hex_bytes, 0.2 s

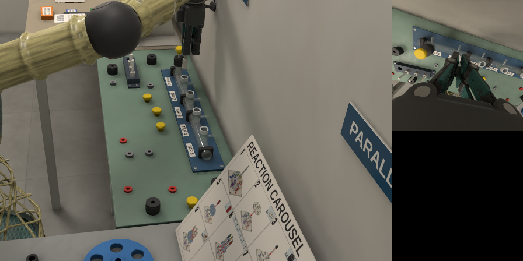R 29 706 1431, 0 100 0, 20 0 -98, 6. Camera 881, 4 58 82, 100 -7 0

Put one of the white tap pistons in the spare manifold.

80680C833800800800FFF
